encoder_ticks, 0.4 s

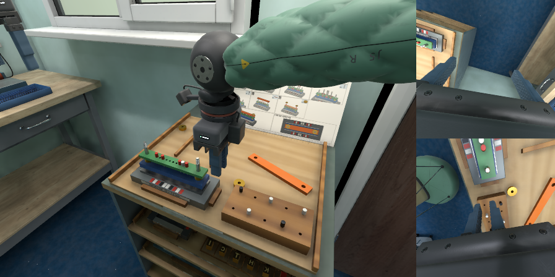R joints 126 35 -114 120 -66 75 -10, 618 -63 138, 0 0 -100, 100 -8 0, 17. L joints -8 128 26 114 130 -87 34, 590 404 324, 0 0 -100, 0 100 0, 110. Torso joints 473. Base. Camera 309 -170 431, 76 32 -56, 37 -93 -3
3482,2450,755,3412,1303,2902,1936,17,1957,3502,2341,3344,3524,1059,2439,110,473,0,0,2048

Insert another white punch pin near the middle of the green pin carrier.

3476,2538,712,3474,1249,2897,1915,17,1957,3501,2341,3343,3524,1058,2438,110,472,0,0,2048
